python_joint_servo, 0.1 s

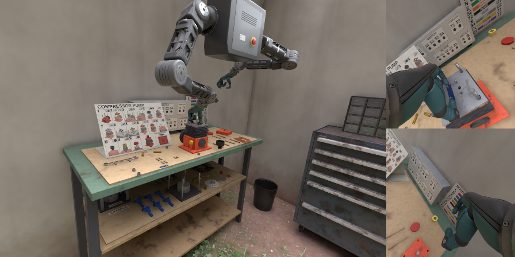R joints -65 47 45 140 68 -51 -13, 299 -378 382, 0 1 -100, 91 42 0, 25, tips 16 19 106, 16 75 107, 6 43 74, -10 40 66. L joints -17 39 -70 122 -41 -73 83, 157 79 169, -1 -1 -100, -100 3 1, 26, tips 16 -19 107, 16 -75 108, 6 -45 64, -10 -42 57. Torso joints 700. Base. Camera -636 908 425, 68 -70 -24, -70 -71 6
right.servo_j([-1.136, 0.828, 0.793, 2.450, 1.182, -0.886, -0.218])
right.gripper.move(0.025)
right.move_thumb(0.016, 0.019, 0.106)
right.move_index(0.016, 0.075, 0.107)
right.move_middle(0.006, 0.043, 0.074)
right.move_ring(-0.010, 0.040, 0.066)
left.servo_j([-0.303, 0.677, -1.221, 2.137, -0.714, -1.268, 1.441])
left.gripper.move(0.026)
left.move_thumb(0.016, -0.019, 0.107)
left.move_index(0.016, -0.075, 0.108)
left.move_middle(0.006, -0.045, 0.064)
left.move_ring(-0.010, -0.042, 0.057)
torso.move(0.700)
base.move(0.000, 0.000, 0.000)

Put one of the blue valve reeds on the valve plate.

left.gripper.move(0.029)
left.move_thumb(0.016, -0.016, 0.108)
left.move_index(0.016, -0.078, 0.108)
left.move_ring(-0.010, -0.041, 0.057)
